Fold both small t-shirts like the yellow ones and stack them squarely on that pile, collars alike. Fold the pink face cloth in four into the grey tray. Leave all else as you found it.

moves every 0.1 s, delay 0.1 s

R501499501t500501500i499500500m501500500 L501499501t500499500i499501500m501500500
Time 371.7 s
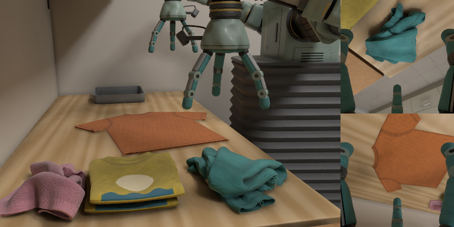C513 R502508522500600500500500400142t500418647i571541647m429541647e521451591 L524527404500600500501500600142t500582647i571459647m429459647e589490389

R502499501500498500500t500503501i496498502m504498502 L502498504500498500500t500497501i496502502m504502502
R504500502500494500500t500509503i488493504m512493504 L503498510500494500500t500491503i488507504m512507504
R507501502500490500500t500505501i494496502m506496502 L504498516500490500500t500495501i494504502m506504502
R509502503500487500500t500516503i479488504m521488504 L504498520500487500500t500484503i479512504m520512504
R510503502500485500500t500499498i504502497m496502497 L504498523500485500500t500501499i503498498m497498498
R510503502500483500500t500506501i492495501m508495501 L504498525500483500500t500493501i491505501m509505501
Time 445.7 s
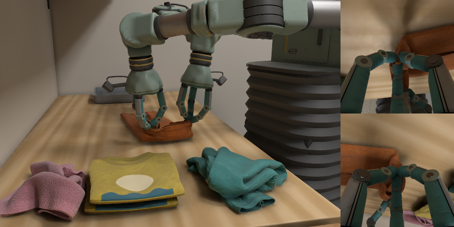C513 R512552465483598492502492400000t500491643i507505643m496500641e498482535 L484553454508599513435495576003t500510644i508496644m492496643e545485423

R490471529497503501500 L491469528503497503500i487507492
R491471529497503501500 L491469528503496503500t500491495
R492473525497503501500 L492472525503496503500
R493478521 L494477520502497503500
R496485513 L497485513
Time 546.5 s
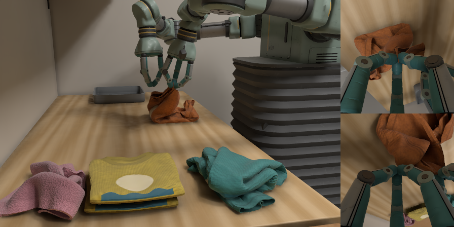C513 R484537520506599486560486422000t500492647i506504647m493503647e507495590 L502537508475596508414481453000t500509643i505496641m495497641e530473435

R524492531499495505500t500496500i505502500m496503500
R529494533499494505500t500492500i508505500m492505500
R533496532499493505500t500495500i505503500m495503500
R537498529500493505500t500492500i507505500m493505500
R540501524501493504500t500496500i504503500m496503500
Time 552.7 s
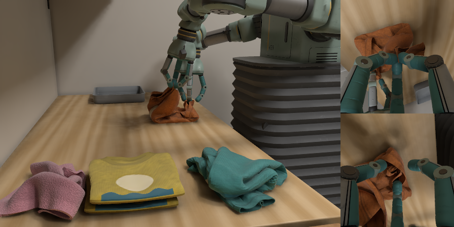C513 R519556541496600491576497435041t500472646i525514646m476514646e518508615 L502537508475596508414481453000t500509643i505496641m495497641e530473435

R501506500e503512500
R500506500t500502499i497498499m503498499
R500507500t500507498i492495497m508495497
R500505499t500511496i486492494m513492494
Rt500510497i488493495m512493495
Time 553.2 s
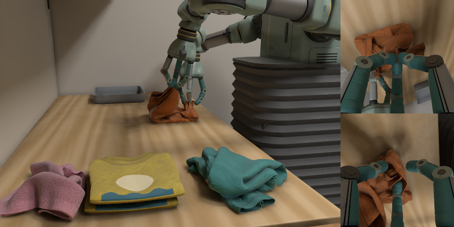C513 R518559541496599491576497435031t500476645i520511645m480511644e519512615 L502537508475596508414481453000t500509643i505496641m495497641e530473435

Rt500504499i495497499m505497499
Rt500500501i501501502m499501502
Rt500498502i504502503m497502503
Rt500498502i504502503m496502503
Rt500498502i503502502
Rm497501501
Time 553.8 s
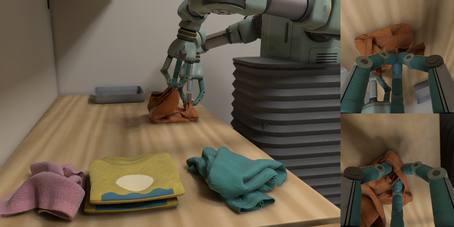C513 R518559541496599491576497435021t500480645i515509644m485509644e519513615 L502537508475596508414481453000t500509643i505496641m495497641e530473435

Rt500498501i502502501m498502501
Rt500499500i501501501m499501501
Rt500507497i492495496m509495496
Rt500515493i483490490m518490490
Rt500517492i479488487m521488487
Rt500512494i485491491m515491491
hold
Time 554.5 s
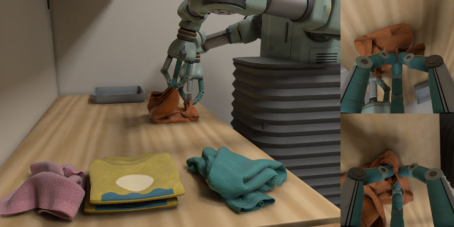C513 R518559541496599491576497435005t500488642i509505641m492505641e519513615 L502537508475596508414481453000t500509643i505496641m495497641e530473435

Rt500510496
Ri486493492m514492491
Rt500511495
Rt500511494i485492491m515492490
Rt500512494m515491490
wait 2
Ri484491490m516491490
hold
Rm516491489
Rt500513494
Rt500513493i483491489
hold
Rt500513493m517490489
hold
Rm517490488
Rt500514493
R502498500 L499494499499502501500
R503497499i482490489 L496488499499504501500
R503496499t500514492i482490488 L494483499498505501500
R503495499 L492482499498506501500
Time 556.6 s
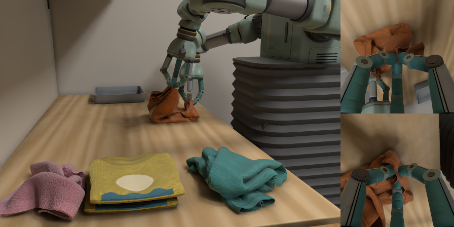C513 R519559541496599491576497435004t500489644i509505643m492505644e519513615 L502536508474596508413481455000t500509643i505496641m495497641e530472435

R503495499m518490487 L491482499497507501500
R504495499500499499500 L490483499497507502500
R504496498 L489484498497508502500
R505496498 L488485498497508502500
R505496498 L486486497497509502500
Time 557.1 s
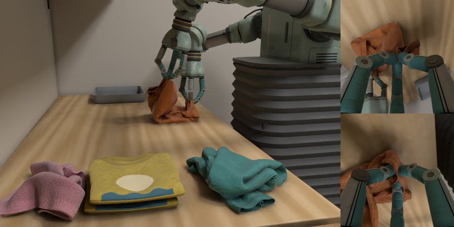C513 R520558541497600491577496436004t500489644i508505643m492505644e518512615 L497529508473596507409477464000t500509643i505496641m495497641e531467436

R505496499 L484487496497509502500
R505496499 L483490495496510502500
R506497499500500499500 L481492495496510502500
R506498498 L478496495496510503500
R507498499 L476500494496510504500
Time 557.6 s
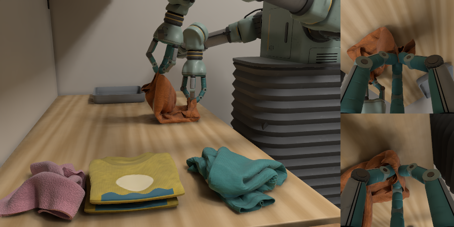C513 R521557540497600491577496436004t500489644i508505643m492505644e518511614 L490525506472596505406474478000t500509643i505496641m495497641e531463437

R507499499500500499500 L473506492496510505500
R507500499500500498500 L471512490495510505500
R507501498 L469516489495510505500
R507501498500500498500 L468520489495511505500
R508501499 L468522489496511505500
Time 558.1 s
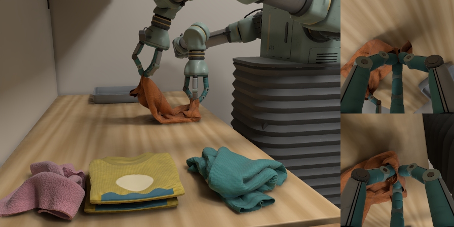C513 R524557540500600490577494436004t500489644i508505643m492505644e517511614 L478528503467594504406467494000t500509643i505496641m495497641e530465439

R507501499501500499500 L470522489496510505500
R507501499501500498500 L473522489496508505500
R506501498 L476521490497506504500
R505501499500500498500 L479521491498504503500
R505501499 L481521492498503502500
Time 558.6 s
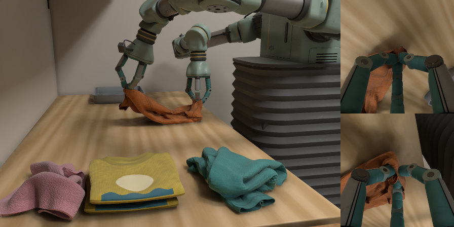C513 R526558539502600491576493436004t500489644i508505643m492505644e517511613 L465537499462592503408461509000t500509643i505496641m495497641e528472440

R504501499500500498500 L483520493499503502500
R504501499 L485520494499503502500
R504502499501500498500 L486519494499503502500
R504502499 L488519494
R503501498 L489518495499502501500
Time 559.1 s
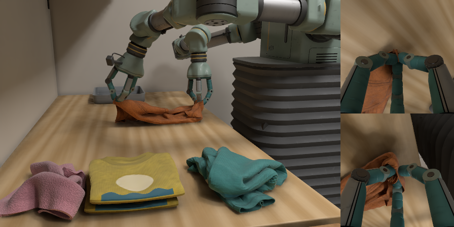C513 R528559539504600491576491436004t500489644i508505643m492505644e517512612 L457547497460591503410460513000t500509643i505496641m495497641e527480442

R503501499500500499500 L491518495499502501500
R503501499 L492517496499502502500
R503501499500500499500 L493516496499502502500
L495511497
hold
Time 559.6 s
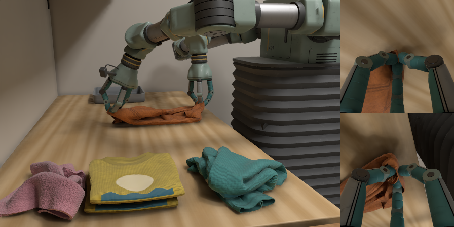C513 R529560539506599492576490436004t500489644i508505643m492505644e517513612 L452555495458591503411458517000t500509643i505496641m495497641e526486444

hold
R501499500
hold
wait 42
R502501500 L499504498
R503503500 L497510497
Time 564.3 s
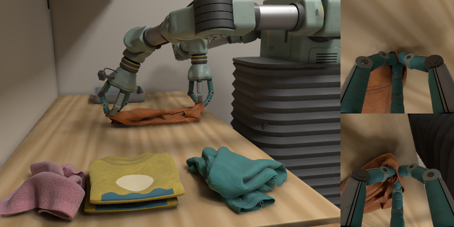C513 R529560539506599492576490436004t500489644i508505643m492505644e517513612 L451556494458591503411458517000t500509643i505496641m495497641e526487444

R504505500 L496516496
R504505500 L496516496
L498511496
R502501499 L499505498
hold
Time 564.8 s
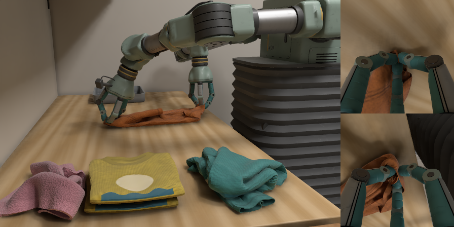C513 R529563539506599492576490436004t500489644i508505643m492505644e518515612 L450562493458591503411458517000t500509643i505496641m495497641e526491445

hold
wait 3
R502499500 L500498499
R503499500t500513493i483491489m516491489 L498498499t500479486i476515479m524513479
R504499500t500511494i486492491m514492491 L497498499t500481488i478514482m522512482
R504498500t500510495i487493493m513493492 L498498499i479513483m521512483
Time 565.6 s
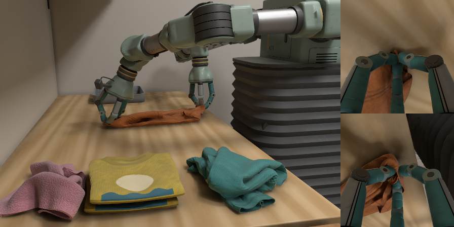C513 R530563539506599492576490436004t500489644i508505643m492505644e518515612 L449563493458591503411458517000t500509643i505496641m495497641e525491446

R504498501t500506497i492495496m508495495 L499498499t500487493i485510490m515508490
Rt500498500i501501500m499501500 L500498498t500501500i500501500m500499500
R503498501t500491501i509506502m491506502 L500497498500500500500t500509503i511495505m489493505
R502497500t500492502i508505503m492506503 L500497498t500510503i513494505m487492505
R501495500t500490502i511506503m489507503 L501495497501498499500t500511503i514493505m486492505
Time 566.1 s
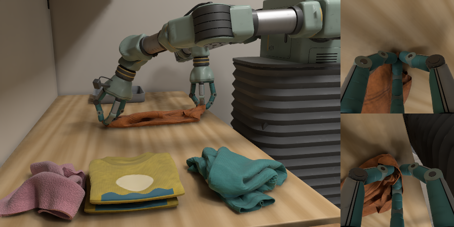C513 R531562539506599492576490436015t500483645i513508645m487507645e518515612 L448562493458591503411458517009t500515645i510494644m490494644e525492446

R501493501t500495501i506503501m494504501 L503493497501496498500t500506501i507496502m493496502
R500488502m496502500 L504488496502495497500
R500483503t500499500e498489502 L505482496503494497500t500502500i502499500m499499500
R499477504e497484502 L506477495503494497500t500501500
R499474504t500499500i501501500m499500500e496479502 L507473494504493497500t500502500m498499500
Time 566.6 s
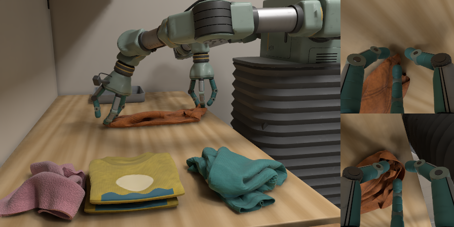C513 R530558540506599492576490436031t500476647i520512647m480512647e517512613 L449558491461592503409461511030t500523647i520489647m480488647e525489446

R499472503t500499500e495476502 L509472494503493497500
R499471502t500498500i502501500m498501500e495475501 L509471495503493497500t500502500i502499500m498499500
R498473501500499501500e496478500 L511472497503494496500
R497474501500498502500t500497500i502501500m498501500e497482499 L511474498503493495500t500502500i503498500m498499500
R494476499500496502500t500498500i502501500e497484497 L513476499504493494500t500502500
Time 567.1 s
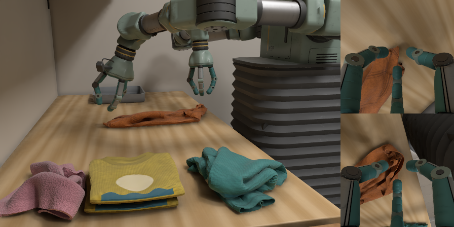C513 R529547541505600492576490436035t500474647i522513647m478513647e515502614 L452547489465593503406465500035t500526647i522487647m478487647e526482442

R491477498500495502500t500497500i503502500m498501500e497484497 L515477500504493494500t500503500i503499500m497499500
R486478496500495502500m498501500 L518477500503493493500
R483478494500495503500t500497500i503502500m497502500 L521477501503493493500t500503500i502499500m497498500
R480478493500495503500 L523477501503493493500
R477478492499495503500t500498500i502501500m497502500 L526478502503493493500t500503499i502498499m498498499
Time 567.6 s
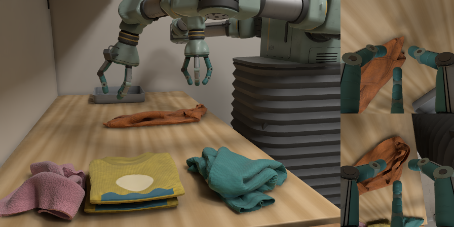C513 R524538540503600492581493442043t500470647i526515647m475514647e514494613 L459538490473596505404474489042t500529647i525486647m475486647e528475441

R474478491499495503500 L527477501503492494500
R472478489499495503500t500497500i502501500m498501500 L529477502503492493500t500503500i503498500m498499500
R470478488500495503500t500498500 L531477503503492493500m498499500
R470479488500495503500 L531479504503493493500i502499500
R479485492 L523485503
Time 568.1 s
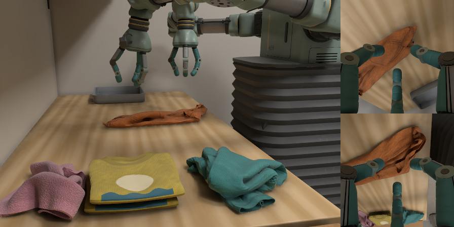C513 R512529536500600491585496448049t500467647i528516647m472516647e512488610 L471529490482598506404484477049t500533647i528484647m472484647e530469436

R490491496 L513492501
L505497500501499499500
hold
R501499500
Re500506498
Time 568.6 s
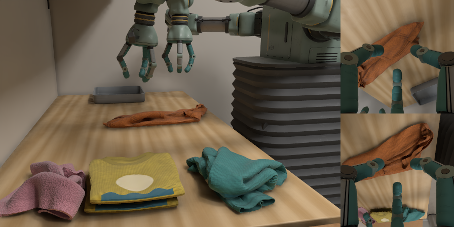C513 R508527535499600491586497450049t500467647i528516647m472516647e511486607 L475526491485599508404488474050t500533647i529483647m472483647e531466434

hold
hold
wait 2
R501498500 L502499501
R500498502 L503500502
R498498503500501500500 L504502504499501499500
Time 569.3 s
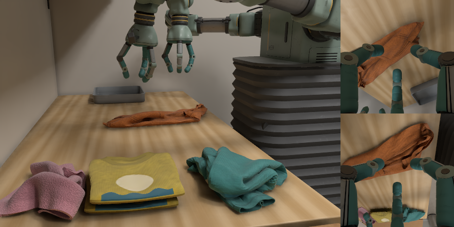C513 R508527535499600491586497450049t500467647i528516647m472516647e511487607 L475527491485599508404488474050t500533647i529483647m472483647e531466434

R497499505 L505503505
R497499505499502500500 L505503505
R498499505 L505503505
R498498505500502500500 L505502505500501499500
R498498504 L505503505t500499500i498501500m502501500
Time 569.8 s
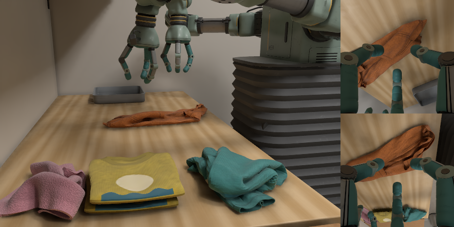C513 R506527537499600490585496448049t500467647i528516647m472516647e512488609 L476528493486599507404488474050t500533647i529483647m472483647e531467435

R498499504500502500500 L505503505499501499500i499501500m500501500
R498499504 L504504505499501499500
R498499504 L504503505
R497498505500501500500 L504503504m500499500
R497498505500502500500 L505503504500500499500
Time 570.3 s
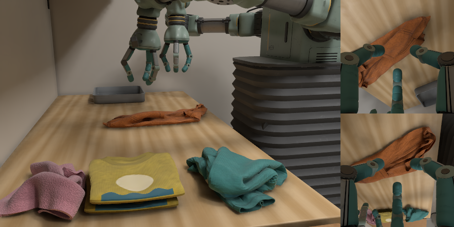C513 R505527539499600490584496446049t500467647i528516647m472516647e513488611 L478530495488599506403489476048t500532647i528484647m472485646e530468437

R497498504 L505503504
R497499504500502500500 L505503504499501498500
R497499504 L505503504
R497499504500502500500 L505504505m500501500
R498499504 L505504505
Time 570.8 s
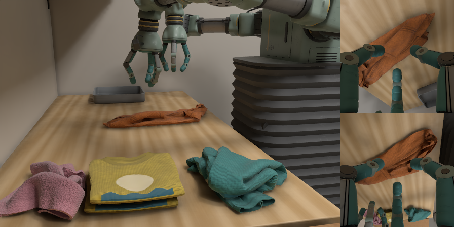C513 R503527541499600490583496444049t500467647i528516647m472516647e514488613 L479532497490599505403491477048t500532647i528484647m472484646e529468439

R498498503500502500500 L504504504499501499500
R497499503 L504503504
R497498503499502500500 L503504504
R496499503 L504504504500501499500
R497499503500502500500 L504504504
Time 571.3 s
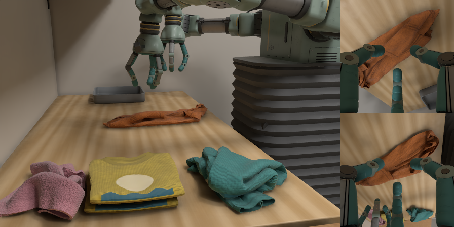C513 R502527542499599490582495443049t500467647i528516647m472516647e514488614 L481534499491599504403492478048t500532647i528484647m472484646e529469440

R497499502500502500500 L504504504500501499500
R497498502 L504504504499500499500
R497498502500502500500 L504504504499500499500
R497499503 L504504504499501499500
R497499503500502500500 L504504503
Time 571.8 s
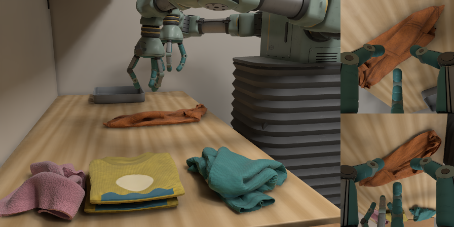C513 R500527544498599489580495440049t500467647i528516647m472516647e515488615 L482536501492600504403493479048t500532647i528484647m472484646e528470442

R497499503t500501500 L504504503500501499500t500499500i499501500m501500500
R497498501500502500500 L504504503500500498500i499500500
R496498501 L504505503499500498500
R496499500500502500500 L503505503
R496499500 L503505503499501499500
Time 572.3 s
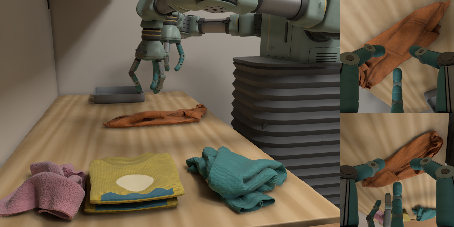C513 R498527545498599489579495438048t500468647i528516647m472516647e515488616 L483538502495600503402495480046t500531647i527484646m473484646e527472443

R496499500499501500500 L503505503
R496498500499501500500 L503505503500501499500
R496499500 L503505503500501499500
R497499500500502500500 L503505503499501499500
R497499499 L503505503499501499500
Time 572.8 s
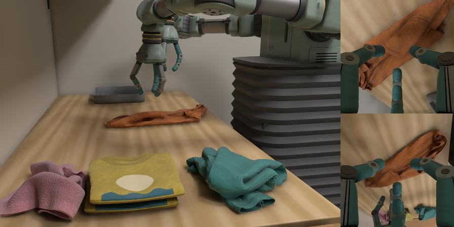C513 R496527545498599489578494437048t500468647i528516647m472516647e515489616 L484541504496600502402497481046t500531647i527484646m473484646e527473445

R497498499500502500500 L503505503499501499500
R496498499 L503505503
R496499500500502500500t500501500i499499500m502499500 L503505503500501499500
R496499500t500505498i494497498m506496498 L502505503
R496499500t500501500i499500500m501499500 L502505502
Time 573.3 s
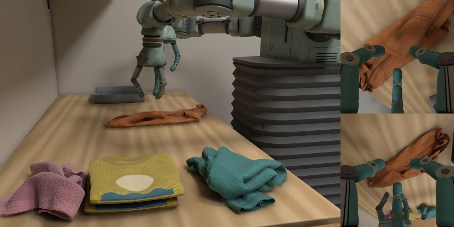C513 R494527545498599488576494435048t500468647i528516647m472516647e515489616 L484544505498600501402498482046t500531647i527484646m473484646e526474447

R496499499499501500500i499500500 L502505502499500499500
R495499499m498501501 L502505502
R495500499 L502505502
R495500499500501500500 L502506502
R496499499 L502506502
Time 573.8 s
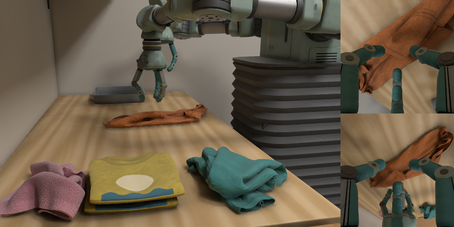C513 R491527545499599488575493434044t500470647i526515646m474515647e515489615 L485546507499600500402499482046t500531647i527484646m473484646e525476449

R496499499500501500500 L502506502500501500500
R496499499e498507495 L501505502
R495499499499501500500 L501505502
R496499499t500502499i498499499m503499499 L501505502
R495500499t500506498i494496498m507496497 L502506501500500499500
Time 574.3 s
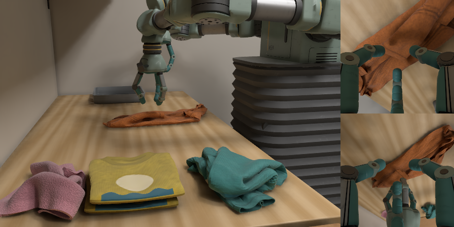C513 R489527545499599487574492433044t500470647i526515646m474515647e515491614 L485549508499600500401499483046t500531647i527484646m473484646e525478450

R496500499500501500500t500502500i499499500m503499500 L502506501
R496500499t500499501m499501501 L502506501
R496499499500501500500 L501506501
R496500499500501500500 L501506501
R495500499 L501506501
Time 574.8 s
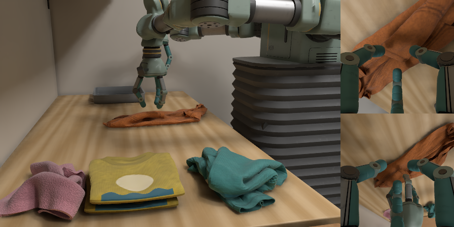C513 R487528545499599487573492432040t500471647i524514646m476514647e514492614 L485552508500600500401500483046t500531647i527484646m473484646e524480451

R495500499499501500500 L502505501
R495499499499501500500 L502505501
R496499499t500501500m500499500 L502506501
R496499499500501500500 L502506501
R496500499500501500500 L501506501
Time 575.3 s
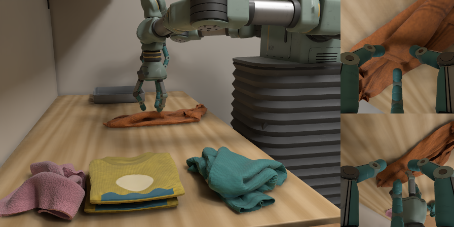C513 R484528545499599486572491431041t500471647i524514646m475514647e514492613 L485555509500600500401500483046t500531647i527484646m473484646e524482452

R495500499500501500500 L501506501
R495500499500501500500 L501506501
R495500499 L501506501
R496500499500501500500 L501506500
R497500499 L502504500
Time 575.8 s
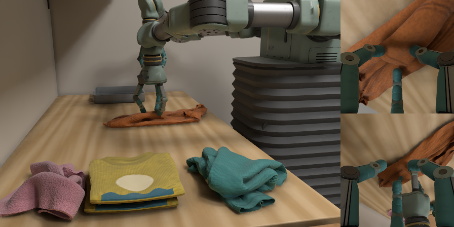C513 R482529545499599486571491430040t500472647i524514646m475514647e514493612 L485559510500600500401500483046t500531647i527484646m473484646e524484453

L502502499
hold
hold
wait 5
Lt500496500i497502500m503502500
Lt500492498i491506497m509505497
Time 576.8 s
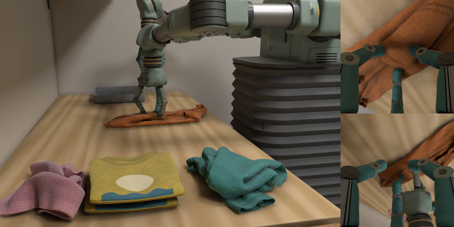C513 R480529545499599486571490430040t500472647i524514646m475514647e513493612 L485560510500600500401500483046t500531647i527484646m473484646e524485453

Lt500485495i481511492m519511492
Lt500481492i476514488m524514488
Lt500485494
Lt500489497i488507495m512507495
hold
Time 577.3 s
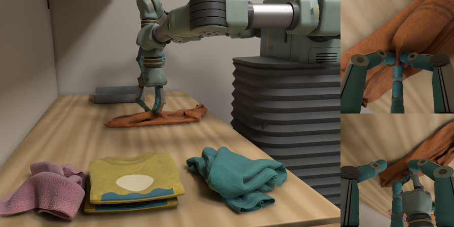C513 R480529545499599486571490430040t500472647i524514646m475514647e513493612 L485560510500600500401500483004t500512640i508497639m492497639e524485453

Lt500492497i489505495m511504495
Lt500490496i487506494m513506494
Lt500489495i486506493m514506493
Li486507492
Lt500488494i485507491m515507491
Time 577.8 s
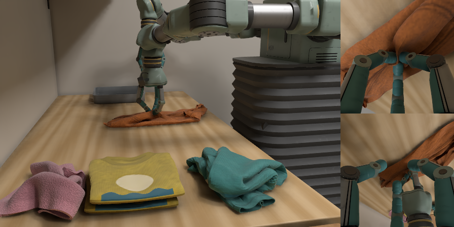C513 R480529545499599486571490430040t500472647i524514646m475514647e513493612 L485560510500600500401500483003t500511643i508497642m492497642e524485453

hold
hold
Lt500488493i484508490m516507490
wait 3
Lt500487493
hold
Lm516508490
hold
hold
L501491496
L500483493
L499475488
L498472486
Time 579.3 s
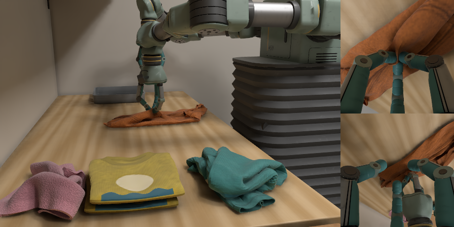C513 R480529545499599486571490430040t500472647i524514646m475514647e513493612 L485557509500600500401500483002t500511644i508497642m492497642e524484452

L497469482501500501500
L495468478501499502500
L494469474504497503500
L493471471506496505500
L493475470507495506500
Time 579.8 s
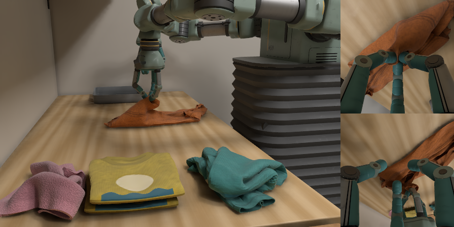C513 R480529545499599486571490430040t500472647i524514646m475514647e513493612 L483545501498600502402498481002t500511644i508497642m492497642e526476445

L492478471507495507500
L493482474506495506500
L493486477505496505500
L496491485
Lt500487493i483508489
